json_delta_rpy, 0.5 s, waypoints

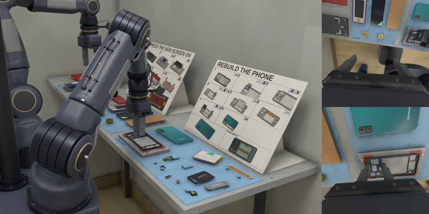R 431 111 33, 0 0 -100, -6 -100 0, 37. L 355 346 241, 0 0 -100, 0 -100 0, 110. Base. Camera -146 -949 515, 51 80 -31, 85 -53 0

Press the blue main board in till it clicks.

{"right": {"position": {"x": 0.0, "y": -0.3, "z": 0.4}, "rotation": {"roll": 0.1, "pitch": -0.1, "yaw": 0.5}, "grip": 0.07}, "left": {"position": {"x": 0.0, "y": -0.2, "z": 0.1}, "rotation": {"roll": 0.1, "pitch": -0.1, "yaw": 0.0}}, "base": {"forward": 0.1, "left": 0.2, "turn_left": 0.0}}
